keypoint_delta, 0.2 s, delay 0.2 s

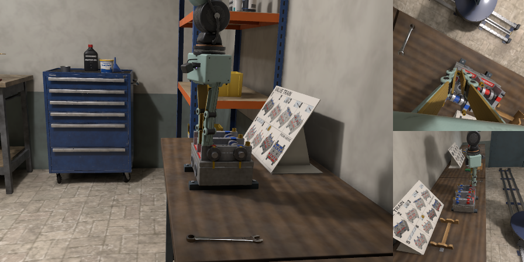R 35 260 1023, -1 100 0, -45 0 90, 12. Base. Camera 427, 1 23 97, 100 -3 0

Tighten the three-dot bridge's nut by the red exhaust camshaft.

R500500500508500485494500512
